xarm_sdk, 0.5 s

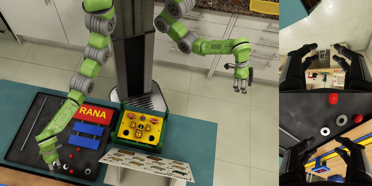R 511 -624 65, 10 -24 -97, 91 40 -1, 52, tips 18 -34 147, 18 34 147, -18 34 147, -18 -34 147. L 480 430 256, 37 22 -90, -60 80 -5, 43, tips 18 30 146, 18 -29 146, -18 -30 146, -18 29 146. Base. Camera 980 -287 1363, -49 15 -86, 30 96 0
right.set_servo_cartesian([511.4, -624.2, 64.7, -179.6, 15.1, 114.0])
right.set_gripper_position(348)
right.move_thumb(18.2, -33.9, 146.6)
right.move_index(18.4, 33.7, 146.7)
right.move_middle(-18.4, 34.0, 146.7)
right.move_ring(-18.4, -34.0, 146.6)
left.set_servo_cartesian([480.0, 430.2, 256.2, -176.7, 25.1, -142.0])
left.set_gripper_position(291)
left.move_thumb(18.5, 29.8, 146.4)
left.move_index(18.4, -29.4, 146.5)
left.move_middle(-18.4, -29.5, 146.4)
left.move_ring(-18.4, 29.3, 146.1)
base.move(0.0, 0.0, 0.0)

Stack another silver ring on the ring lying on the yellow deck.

right.set_servo_cartesian([512.3, -624.5, 43.6, -179.9, 15.7, 113.8])
right.set_gripper_position(350)
right.move_thumb(18.2, -33.5, 146.2)
right.move_index(18.4, 34.0, 146.7)
right.move_middle(-18.4, 34.2, 146.8)
right.move_ring(-18.4, -34.5, 146.6)
left.set_servo_cartesian([479.6, 431.0, 256.1, -176.7, 25.0, -141.9])
left.set_gripper_position(290)
left.move_thumb(18.4, 29.0, 146.3)
left.move_index(18.4, -29.5, 146.4)
left.move_middle(-18.4, -29.7, 146.4)
left.move_ring(-18.4, 29.4, 146.1)
